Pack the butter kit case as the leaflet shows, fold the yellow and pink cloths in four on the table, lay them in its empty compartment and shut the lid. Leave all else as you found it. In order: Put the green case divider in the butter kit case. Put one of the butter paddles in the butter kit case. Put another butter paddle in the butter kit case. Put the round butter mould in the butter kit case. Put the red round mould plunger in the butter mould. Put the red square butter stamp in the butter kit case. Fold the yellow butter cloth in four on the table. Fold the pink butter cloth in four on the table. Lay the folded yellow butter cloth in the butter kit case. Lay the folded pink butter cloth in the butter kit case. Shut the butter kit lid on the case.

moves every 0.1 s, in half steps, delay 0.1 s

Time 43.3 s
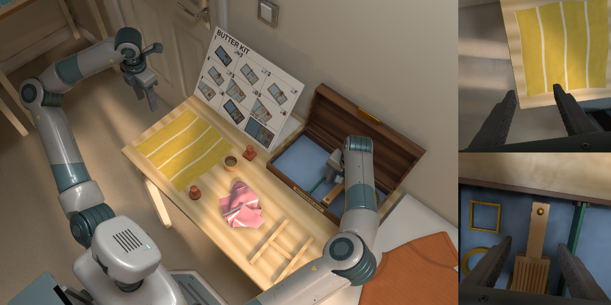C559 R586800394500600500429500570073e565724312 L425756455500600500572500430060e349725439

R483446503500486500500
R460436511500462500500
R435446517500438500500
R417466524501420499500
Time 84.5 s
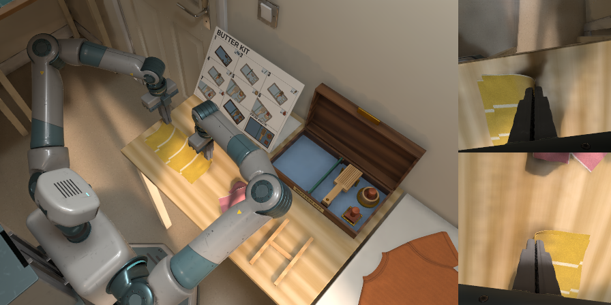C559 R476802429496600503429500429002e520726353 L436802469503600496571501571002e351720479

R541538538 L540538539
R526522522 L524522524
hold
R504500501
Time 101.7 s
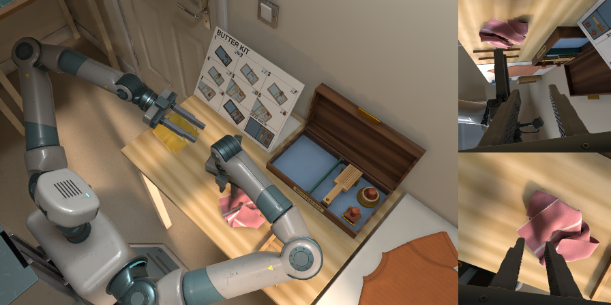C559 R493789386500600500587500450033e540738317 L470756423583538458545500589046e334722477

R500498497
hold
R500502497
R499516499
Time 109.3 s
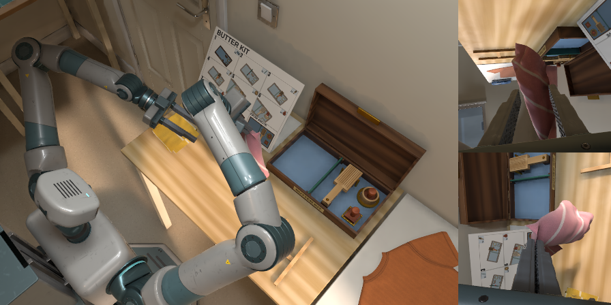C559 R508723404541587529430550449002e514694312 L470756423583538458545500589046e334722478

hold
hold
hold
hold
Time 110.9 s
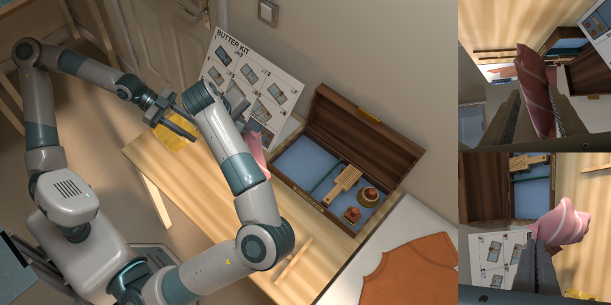C559 R508723404541587529430550449002e514694312 L470756423583538458545500589046e334722478

hold
hold
hold
hold
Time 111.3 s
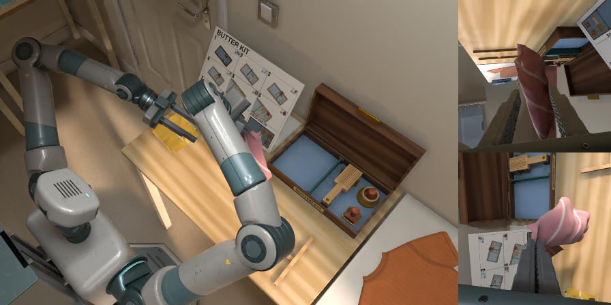C559 R508723404541587529430550449002e514694312 L470756423583538458545500589046e334722478

hold
hold
hold
hold
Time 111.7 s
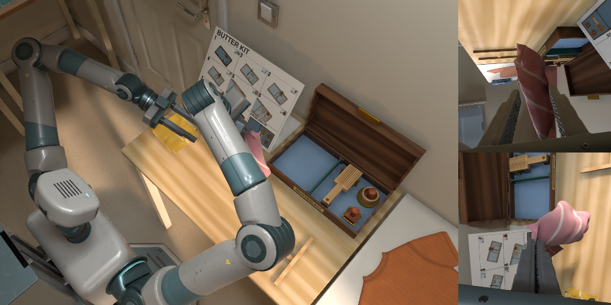C559 R508723404541587529430550449002e514694312 L470756423583538458545500589046e334722478

hold
hold
hold
hold
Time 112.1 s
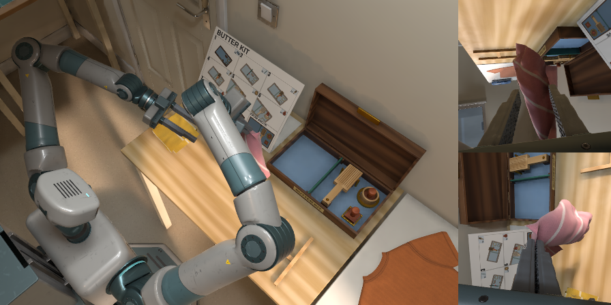C559 R508723404541587529430550449002e514694312 L470756423583538458545500589046e334722478

hold
hold
hold
hold
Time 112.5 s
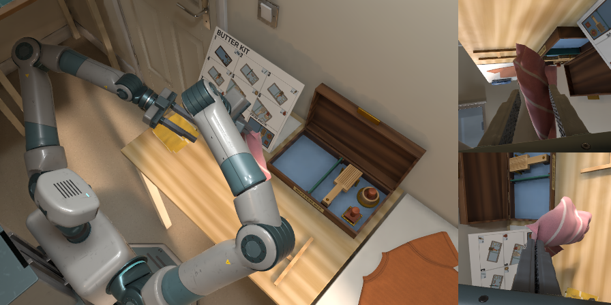C559 R508723404541587529430550449002e514694312 L470756423583538458545500589046e334722478

hold
hold
hold
hold
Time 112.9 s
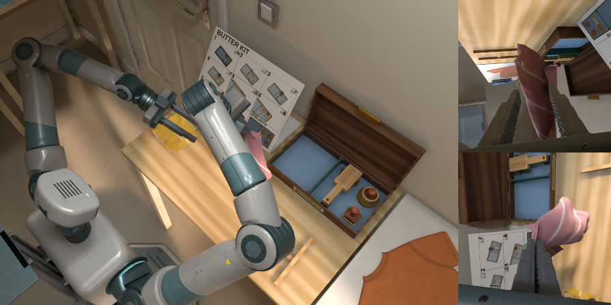C559 R508723404541587529430550449002e514694312 L470756423583538458545500589046e334722478

hold
hold
hold
hold
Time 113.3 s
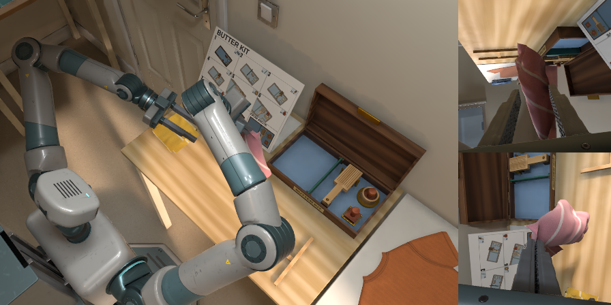C559 R508723404541587529430550449002e514694312 L470756423583538458545500589046e334722478

hold
hold
hold
hold
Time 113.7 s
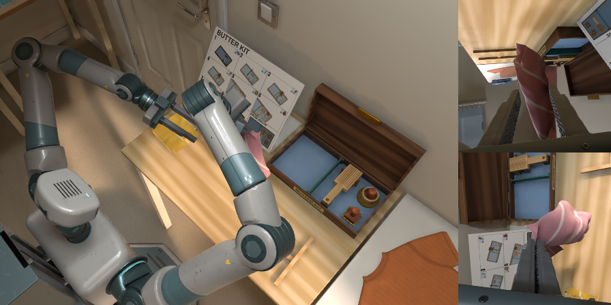C559 R508723404541587529430550449002e514694312 L470756423583538458545500589046e334722478

hold
hold
hold
hold
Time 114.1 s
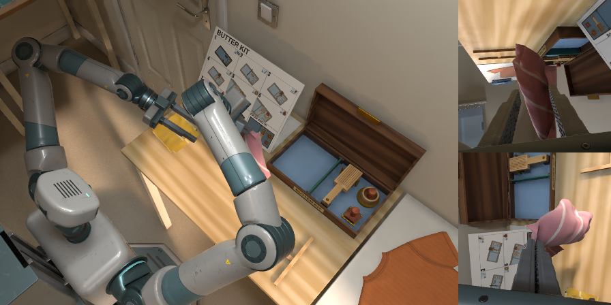C559 R508723404541587529430550449002e514694312 L470756423583538458545500589046e334722478

hold
hold
hold
hold
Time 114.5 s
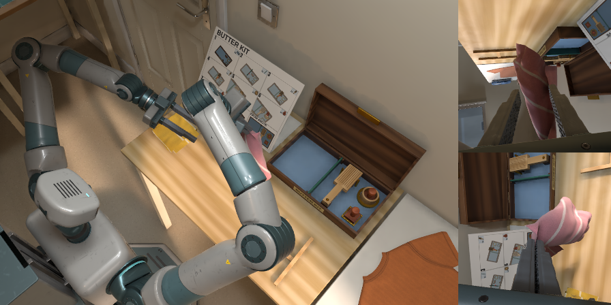C559 R508723404541587529430550449002e514694312 L470756423583538458545500589046e334722478

hold
hold
hold
hold
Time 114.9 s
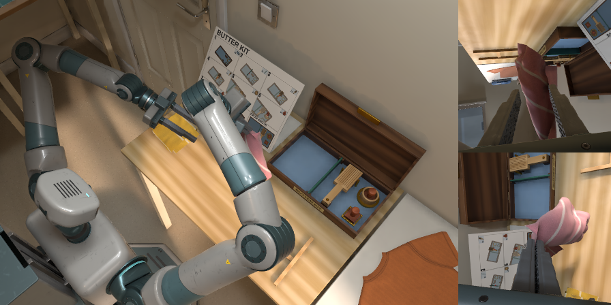C559 R508723404541587529430550449002e514694312 L470756423583538458545500589046e334722478

hold
hold
hold
hold
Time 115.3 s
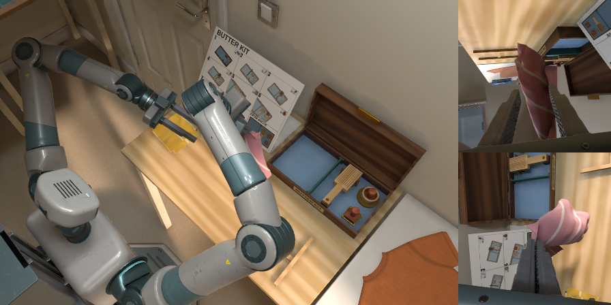C559 R508723404541587529430550449002e514694312 L470756423583538458545500589046e334722478

hold
hold
hold
hold
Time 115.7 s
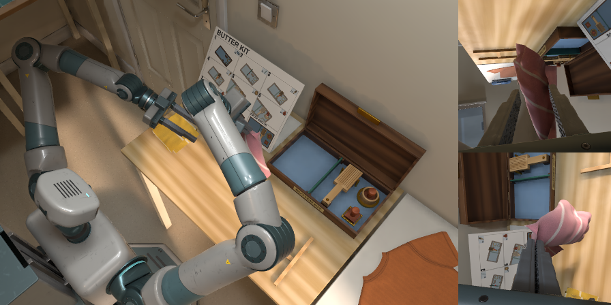C559 R508723404541587529430550449002e514694312 L470756423583538458545500589046e334722478

L518506496501496501500
L538516493501490504500
L565528488503484506500
L582536485503480508500
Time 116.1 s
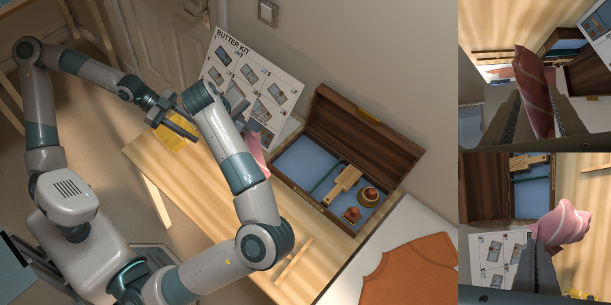C559 R508723405541587529430550449002e514694312 L474758423583539461542501591046e340713474

L597544484506476508500e648336376
L607550485506476508500e670356364
L605550485506480506500e665402381
L592544484504486504500e641450414
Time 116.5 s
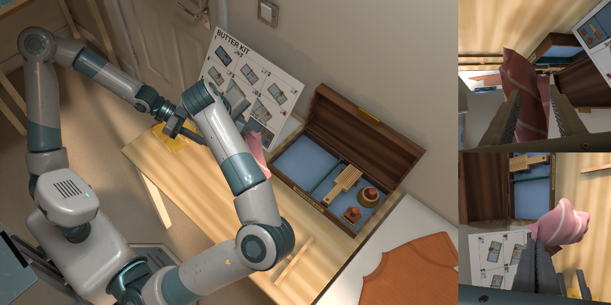C559 R508723404541587529430550449002e514693312 L490765420585544471531501595046e366690455

L571536482e607484448
L552526484e579498471
L532516490e551504485
Le527504493
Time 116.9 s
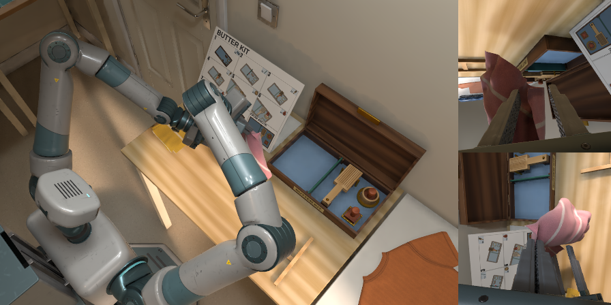C559 R508723404541587529430550449002e514693312 L503772418586545476527500596046e380687448

hold
hold
hold
R499498499
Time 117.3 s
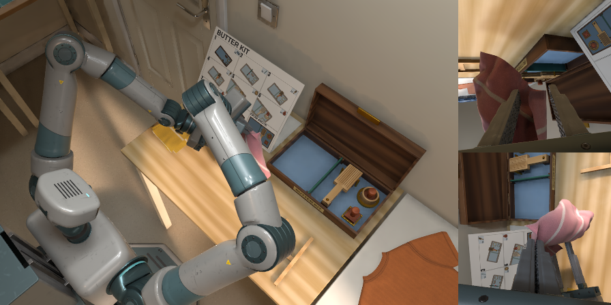C559 R508723404541587529430550449002e514694312 L504772418586545476527500596046e381687447

hold
L497500500
hold
hold
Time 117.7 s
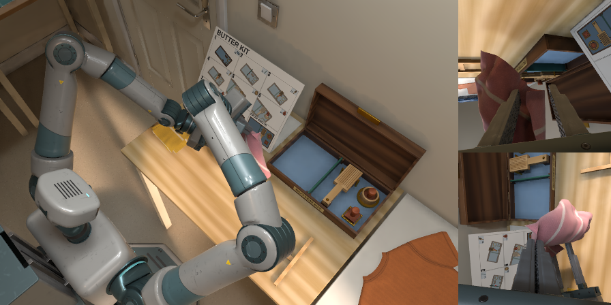C559 R508723404541587529430550449002e514694312 L504772418586545476527500596046e381687447

hold
hold
hold
L499498499500500500460
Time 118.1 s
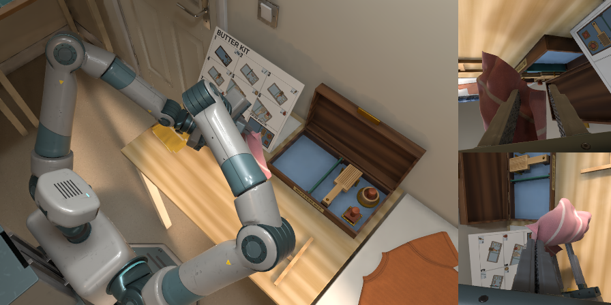C559 R508723404541587529430550449002e514694312 L504772418586545476527500596046e381687447

L499498499500500500460
L499498499500500500460
hold
hold
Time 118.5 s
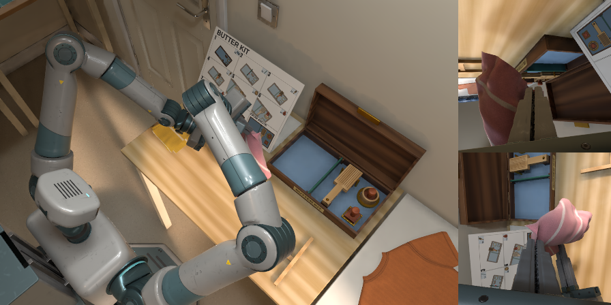C559 R508723404541587529430550449002e514694312 L504772418586545476527500596002e381687447

hold
R491500489500500503500 L477492495503504506500
R483504477499498507500 L455484489506508514500
R467510456499494516500 L421470481509514525500
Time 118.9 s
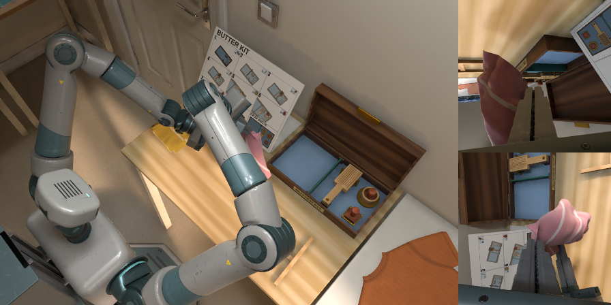C559 R508723404540587529429549449002e514694311 L503772417585547475528500596002e378687448

R449516438497492523500 L394458474513518535500
R431522416496488530500e528524440 L371452468517522542500
R419526403496486535500e528526432 L358448464520526548500
R412528399496486538500e529530430 L351446457523528551500
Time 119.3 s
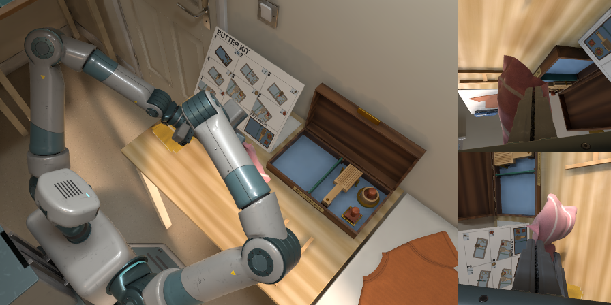C559 R500726393527591530427540445002e518697302 L486766413572564472537499593002e360688454

R409528402496486538500e528534435 L350442453524528552500
R409528407496484538500e526536442 L351442449527530552500
R407530409496484538500e526540442 L353440447529530551500e476476470
R403534407496484538500e528544440 L354438446530530549500e490476470
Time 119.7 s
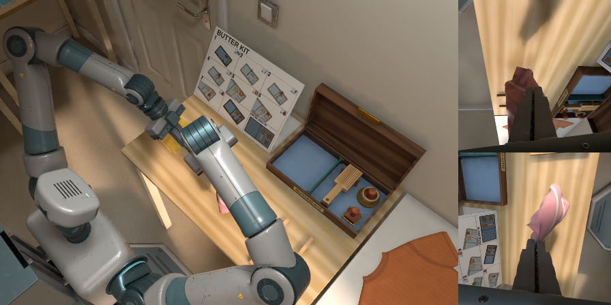C559 R485731377505595530425524438002e523703291 L461757406546585474551499586002e350686451

R402538409497484540500e528548440 L357436446533528546500e504480476
R407538417497484537500e524548445 L365438449533526544500e520484480
R420534430499486533500 L381440453530524538500e530486481
R440526450499490524500 L405452463523520531500e534492488
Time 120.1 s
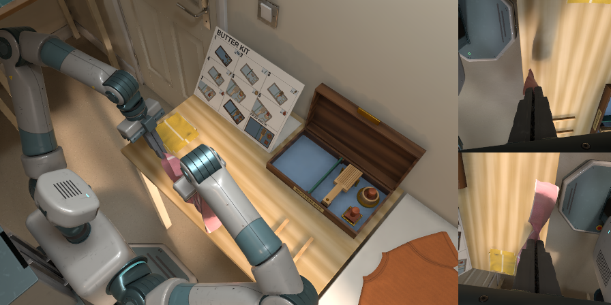C559 R470737363483594528428508431002e526710281 L438746397520597485564499577002e351683447

R457518466497494517500 L431462474517514523500e527490487
L459478485510508515500
hold
R494500497
